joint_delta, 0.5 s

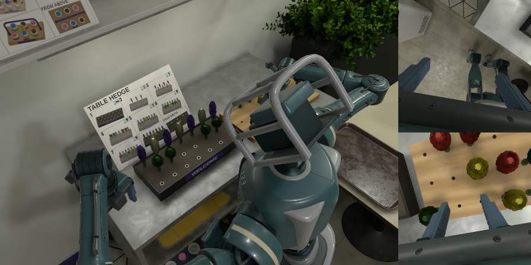R joints 85 119 -82 125 85 -73 26, 286 -521 1000, 32 -12 -94, -32 -95 1, 52. L joints 129 64 -94 110 117 -112 50, 361 298 1183, 1 0 -100, 0 -100 0, 110. Torso joints 399. Base. Camera -81 519 1897, 41 -57 -71, -84 -53 -6

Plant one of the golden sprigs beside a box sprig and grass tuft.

R526591446402538531307500 L498502499504498503500500 T503 B500500500
